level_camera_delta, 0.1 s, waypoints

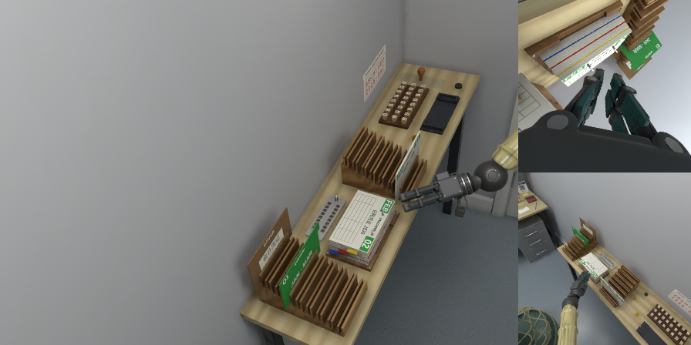R 229 1186 1016, -97 24 -5, -17 -81 -56, 15. Base. Camera 1317, -12 70 71, 99 17 0

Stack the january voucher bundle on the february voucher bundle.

R509476540535456480500 B500500500
